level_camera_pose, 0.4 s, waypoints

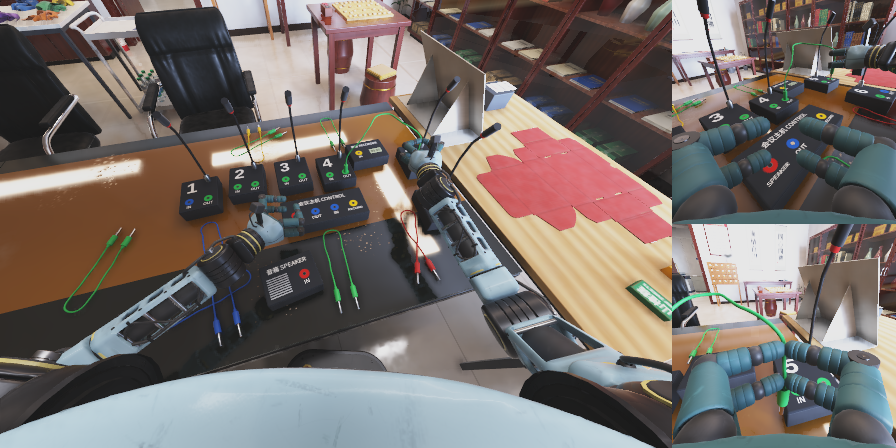R 253 429 589, 5 9 99, 100 -3 -5, 0, tips 19 -6 110, 19 7 110, -19 8 109, -19 -8 109. L -108 449 366, 53 15 83, 84 5 -54, 24, tips 19 20 109, 19 -20 109, -19 -20 109, -19 20 109. Base. Head 2 56. Camera 581, 0 83 56, 100 0 0
R563607397505509599600497495000t500500500i500500500m500500500r500500500 L473612341553515583584505446024t500500500i500500500m500500500r500500500 B500500500 E500500

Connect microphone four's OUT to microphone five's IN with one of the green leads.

R568609406505509599600497495000t500503498i500495497m500497498r500504498 L464605327553516583584501446024t500499500i500501501m500501501 B500500499
